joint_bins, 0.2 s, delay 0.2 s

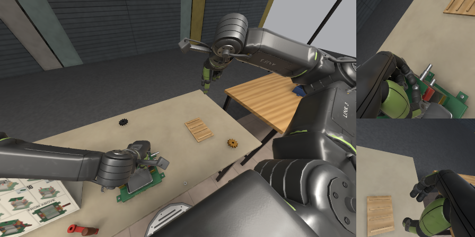R joints 117 71 -89 125 -106 103 -97, 414 -335 1155, 1 1 -100, 82 -57 0, 38, tips 15 21 124, 23 74 125, 6 73 125, -10 40 66, -21 39 59. L joints 100 17 -113 133 -136 72 -78, 332 -27 955, -1 -1 -100, -89 46 0, 3, tips 18 -33 104, 19 -59 106, 7 -44 71, -10 -40 63, -21 -40 58. Torso joints 453. Base. Head -28 47. Camera 93 -40 1421, 60 -32 -73, -47 -88 0

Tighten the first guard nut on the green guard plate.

128 128 128 128 128 128 128 101 128 128 128 128 128 128 128 128 128 128 128 128 128 128 128 127 127 128 128 127 128 128 24 128 128 128 128 128 128 128 128 128 128 128 128 128 128 128 128 128 128 128 128 128
